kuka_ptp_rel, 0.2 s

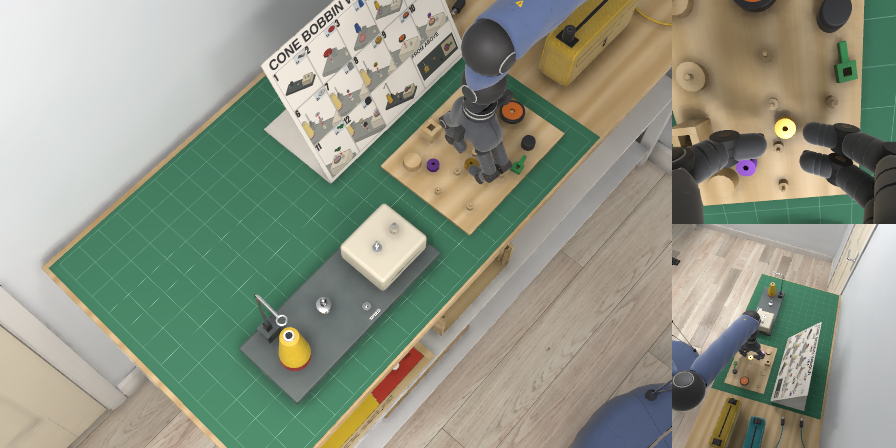R joints 102 53 -117 113 -72 0 4, 681 -343 888, 1 0 -100, -81 58 -1, 32, tips 0 -28 159, 15 27 160, -15 26 160. Torso joints 717. Base. Camera 603 506 2366, 18 -39 -90, -95 -30 -6

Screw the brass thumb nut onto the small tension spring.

PTP_REL {A1 -0.56, A2 0.28, A3 -0.17, A4 -0.13, A5 0.40, A6 -0.52, A7 -0.42}
GRIP(31.6)
